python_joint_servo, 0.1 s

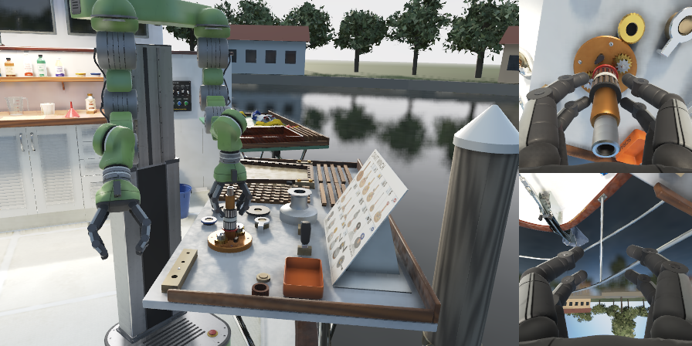R joints 33 -6 39 79 156 88 61, 554 -494 151, 54 -31 -79, 50 87 0, 54, tips 18 -35 146, 18 35 147, -18 35 147, -18 -35 147. L joints -37 7 50 45 134 129 51, 474 -95 106, 0 0 -100, 49 87 0, 41, tips 18 28 146, 18 -29 146, -18 -28 146, -18 29 146. Torso joints 847. Base. Camera 1275 -889 549, -63 73 -28, 75 66 2
right.servo_j([0.575, -0.102, 0.686, 1.382, 2.724, 1.544, 1.064])
right.gripper.move(0.054)
right.move_thumb(0.018, -0.035, 0.146)
right.move_index(0.018, 0.035, 0.147)
right.move_middle(-0.018, 0.035, 0.147)
right.move_ring(-0.018, -0.035, 0.147)
left.servo_j([-0.641, 0.127, 0.876, 0.790, 2.335, 2.245, 0.895])
left.gripper.move(0.041)
left.move_thumb(0.018, 0.028, 0.146)
left.move_index(0.018, -0.029, 0.146)
left.move_middle(-0.018, -0.028, 0.146)
left.move_ring(-0.018, 0.029, 0.146)
torso.move(0.847)
base.move(0.000, 0.000, 0.000)

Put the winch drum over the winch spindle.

left.servo_j([-0.641, 0.111, 0.902, 0.796, 2.319, 2.268, 0.881])
left.gripper.move(0.043)
left.move_thumb(0.018, 0.029, 0.146)
left.move_index(0.018, -0.029, 0.147)
left.move_middle(-0.018, -0.030, 0.146)
left.move_ring(-0.018, 0.030, 0.147)
